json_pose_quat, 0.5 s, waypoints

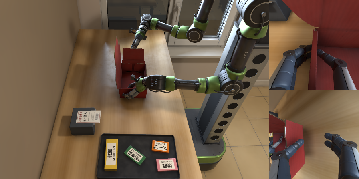R 499 -239 75, 45 47 -76, -4 -84 -55, 56, tips 0 -37 145, 12 36 146, -12 36 147. L 548 114 30, 74 1 -67, -5 -100 -7, 5, tips 0 12 144, 12 -10 145, -12 -9 145. Base. Camera 568 948 928, -6 -69 -72, -100 5 3
{"right": {"position": [0.499, -0.239, 0.075], "rotation": [0.272, -0.933, 0.086, -0.218], "gripper": 0.056, "thumb": [0.000, -0.037, 0.145], "index": [0.012, 0.036, 0.146], "middle": [-0.012, 0.036, 0.147]}, "left": {"position": [0.548, 0.114, 0.030], "rotation": [0.023, -0.913, 0.037, -0.405], "gripper": 0.005, "thumb": [0.000, 0.012, 0.144], "index": [0.012, -0.010, 0.145], "middle": [-0.012, -0.009, 0.145]}, "base": [0.000, 0.000, 0.000]}

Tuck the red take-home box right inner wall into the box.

{"right": {"position": [0.503, -0.171, 0.082], "rotation": [0.274, -0.934, 0.081, -0.216]}, "left": {"position": [0.547, 0.114, 0.023], "rotation": [0.025, -0.902, 0.042, -0.428], "gripper": 0.000, "thumb": [0.000, 0.005, 0.141], "index": [0.012, -0.005, 0.144], "middle": [-0.012, -0.004, 0.143]}, "base": [0.000, 0.000, 0.001]}
